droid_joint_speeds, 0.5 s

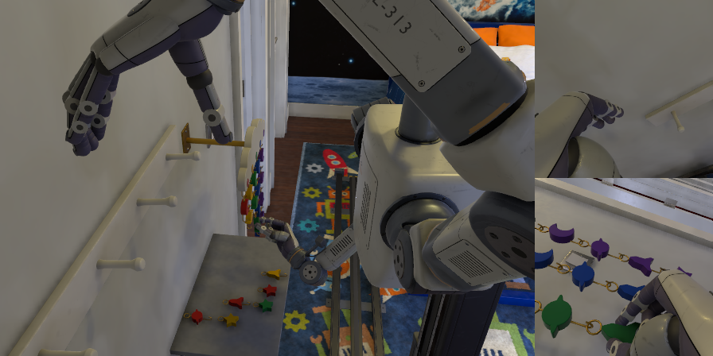R joints -24 25 -22 83 79 84 58, 342 -407 219, 92 -15 38, -14 -99 -4, 6, tips 15 31 124, 16 58 126, 7 45 63, -10 43 55, -22 42 50. L joints 0 136 43 73 125 -96 15, 413 368 921, 0 0 -100, -100 0 0, 96, tips 15 12 123, 21 -106 124, 4 -106 125, -13 -107 122, -28 -104 102. Torso joints 941. Base. Camera 310 763 1120, 1 -85 -53, -100 -1 0

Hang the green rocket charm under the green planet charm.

[-0.18, 0.02, 0.01, 0.12, 0.03, -0.01, -0.07, 0.71, -0.003, -0.043, 0.003, -0.004, 0.051, 0.001, 0.000, 0.002, 0.008, 0.000, -0.004, 0.012, 0.001, -0.002, 0.009, 0.01, 0.00, 0.00, 0.01, 0.00, 0.00, 0.00, 0.00, 0.000, 0.000, 0.000, 0.000, 0.000, 0.000, 0.000, 0.000, 0.000, 0.000, 0.000, 0.000, 0.000, 0.000, 0.000, 0.000, 0.000, 0.000, 0.000]
